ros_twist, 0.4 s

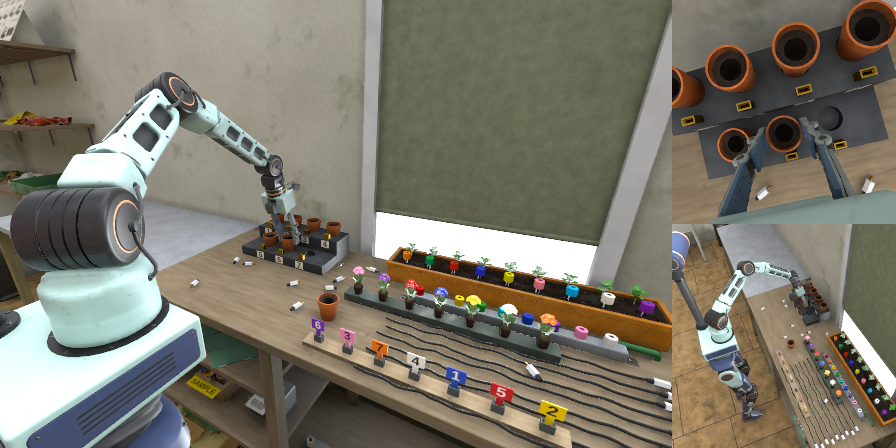R 679 187 81, 27 1 -96, 1 -100 0, 53. Base. Camera -146 -483 516, 81 47 -35, 50 -87 -1

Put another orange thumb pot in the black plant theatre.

twist: {linear: {x: 0.000, y: 0.001, z: -0.021}, angular: {x: 0.00, y: 0.00, z: 0.00}}
gripper: {position: 0.048}
cmd_vel: {linear: {x: 0.000, y: 0.000}, angular: {z: 0.000}}
